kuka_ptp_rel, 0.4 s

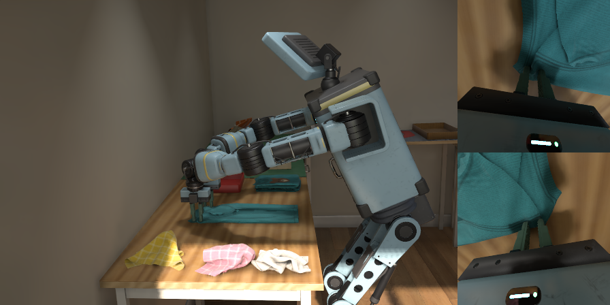R joints 99 10 -93 54 82 -76 -42, 610 -90 797, 1 1 -100, 100 -5 1, 17. L joints 98 2 -89 41 79 -78 -52, 626 66 796, 0 0 -100, -100 4 0, 18. Torso joints 430. Base. Camera 253 1685 1430, 14 -97 -22, -99 -13 -6

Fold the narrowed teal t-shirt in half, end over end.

R: PTP_REL {A1 -0.03, A2 0.88, A3 -0.06, A4 1.99, A5 -0.33, A6 0.01, A7 1.13}
R: GRIP(7.7)
L: PTP_REL {A1 -0.10, A2 1.29, A3 -0.13, A4 3.00, A5 -0.38, A6 -0.08, A7 1.65}
L: GRIP(7.7)
